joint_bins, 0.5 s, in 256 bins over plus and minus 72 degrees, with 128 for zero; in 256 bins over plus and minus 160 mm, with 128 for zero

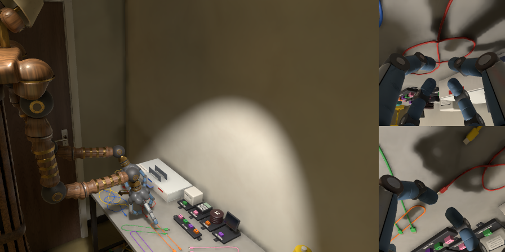R joints 13 -2 -14 92 -1 -75 1, 599 -231 54, 26 -1 -96, 96 0 26, 25, tips 0 -22 163, 146 0 157, 0 22 163, -146 0 157. L joints -23 11 9 74 20 -60 -90, 689 -20 62, 33 -42 -85, 19 91 -37, 36, tips 0 28 179, 28 0 179, 0 -28 179, -28 0 179. Torso joints 676. Base. Camera -198 -1619 1277, 57 72 -38, 80 -60 6

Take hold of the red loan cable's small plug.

125 146 127 99 134 120 129 32 128 128 128 128 128 128 128 128 128 128 128 128 128 127 128 129 128 128 128 48 128 128 128 128 128 128 128 128 128 128 128 128 128 128 128 128
